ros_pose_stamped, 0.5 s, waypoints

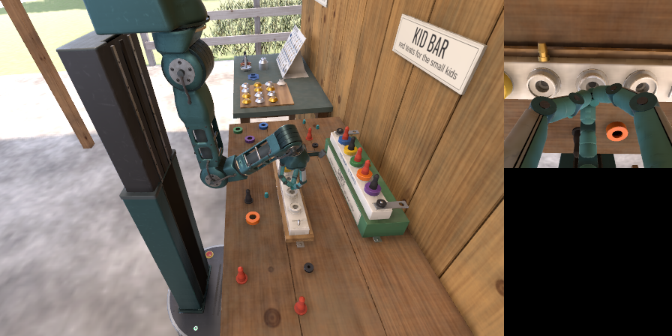R 356 45 99, 0 0 -100, -41 -91 0, 4, tips 0 -4 152, 13 8 152, -10 6 152. Base. Camera 271 -649 747, -6 77 -64, 100 4 -5
pose: {position: {x: 0.3560, y: 0.0450, z: 0.0993}, orientation: {x: -0.978, y: 0.207, z: -0.001, w: 0.001}}
gripper: {position: 0.0044}
thumb: {thumb_x: 0.0000, thumb_y: -0.0044, thumb_z: 0.1515}
index: {index_x: 0.0133, index_y: 0.0077, index_z: 0.1516}
middle: {middle_x: -0.0101, middle_y: 0.0059, middle_z: 0.1520}
base: {forward: 0.0000, left: 0.0000, turn_left: 0.000}

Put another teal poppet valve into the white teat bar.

pose: {position: {x: 0.3559, y: 0.0451, z: 0.0972}, orientation: {x: -0.978, y: 0.207, z: -0.001, w: 0.001}}
gripper: {position: 0.0000}
thumb: {thumb_x: 0.0000, thumb_y: 0.0026, thumb_z: 0.1475}
index: {index_x: 0.0004, index_y: 0.0003, index_z: 0.1446}
middle: {middle_x: 0.0039, middle_y: -0.0002, middle_z: 0.1435}
base: {forward: 0.0001, left: 0.0000, turn_left: 0.000}
